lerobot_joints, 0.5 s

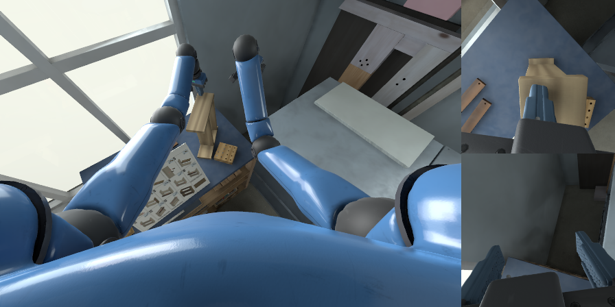R joints -16 46 90 -25 -93 41, 751 -121 1331, 71 -24 -66, -49 -84 -23, 94. L joints -6 62 40 3 -90 -15, 774 129 1171, 19 -7 -98, -37 -93 0, 0. Torso joints 835. Base. Head -2 62. Camera 93 -3 1742, 47 -2 -88, -4 -100 0
{"right_j1.pos": -16.1, "right_j2.pos": 46.1, "right_j3.pos": 90.1, "right_j4.pos": -25.3, "right_j5.pos": -92.6, "right_j6.pos": 40.9, "right_grip.pos": 100, "left_j1.pos": -6.1, "left_j2.pos": 62.0, "left_j3.pos": 39.5, "left_j4.pos": 3.1, "left_j5.pos": -90.2, "left_j6.pos": -15.1, "left_grip.pos": 0, "t1.pos": 835.3, "forward.pos": 0.0, "left.pos": 0.0, "turn_left.pos": 0.0, "pan.pos": -2.3, "tilt.pos": 62.0}

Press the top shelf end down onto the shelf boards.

{"right_j1.pos": -16.1, "right_j2.pos": 45.9, "right_j3.pos": 90.1, "right_j4.pos": -25.3, "right_j5.pos": -92.4, "right_j6.pos": 41.0, "right_grip.pos": 100, "left_j1.pos": -5.9, "left_j2.pos": 64.1, "left_j3.pos": 31.4, "left_j4.pos": 3.1, "left_j5.pos": -84.6, "left_j6.pos": -15.5, "left_grip.pos": 0, "t1.pos": 834.5, "forward.pos": -0.2, "left.pos": 0.0, "turn_left.pos": 0.0, "pan.pos": -2.3, "tilt.pos": 62.0}
